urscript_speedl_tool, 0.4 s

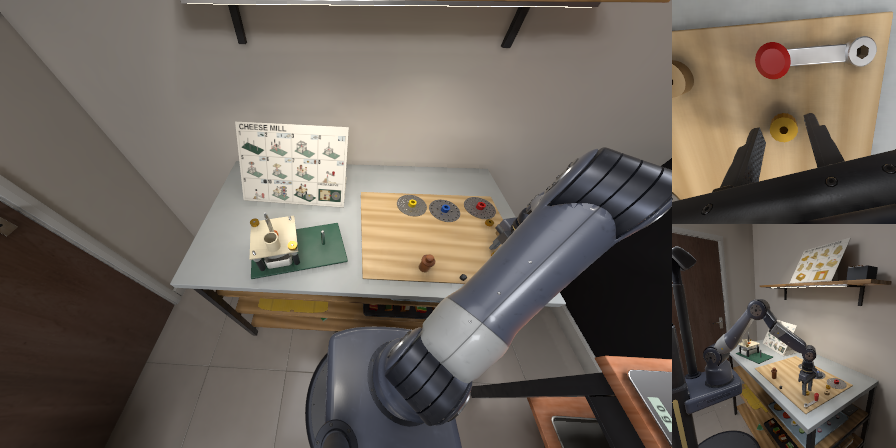R 542 647 385, 0 100 0, 16 0 -99, 44. Base. Camera 680, 0 78 62, 100 0 0

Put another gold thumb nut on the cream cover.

speedl(in_tool([-0.001, -0.002, 0.020, 0.00, -0.01, 0.00]), a=5)
rq_move(154)
set_base([0.000, 0.000, 0.000])
